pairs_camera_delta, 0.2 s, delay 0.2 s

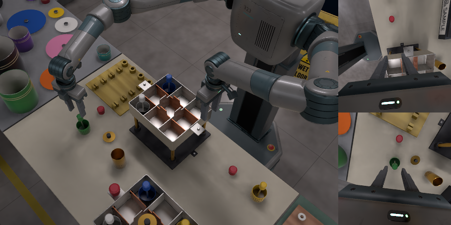R -379 -7 1411, -1 58 82, 86 42 -28, 50. L 151 -1 1289, -2 57 82, -71 57 -41, 50. Base. Camera 2111, 1 -57 -82

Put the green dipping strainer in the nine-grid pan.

R: position x=+1 y=+8 z=+12 rotation rx=+0.0 ry=+0.0 rz=+0.0 | L: position x=+80 y=+93 z=-23 rotation rx=-0.2 ry=+0.3 rz=-0.2 | base forward=+0 left=+0 turn_left=+0.0
